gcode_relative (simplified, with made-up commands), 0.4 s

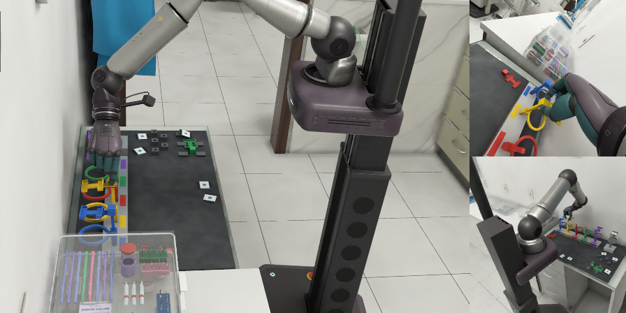R 595 261 971, 2 13 -99, -15 98 12, 5, tips 15 32 124, 16 60 125, 7 45 63, -11 43 56, -22 42 51. Base. Camera 403 1453 1812, -7 -84 -54, -100 2 9

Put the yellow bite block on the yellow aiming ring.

G91 G1 X1.0 Y-1.2 Z-3.2 A-0.9 B-1.3 C0.5 S0.0
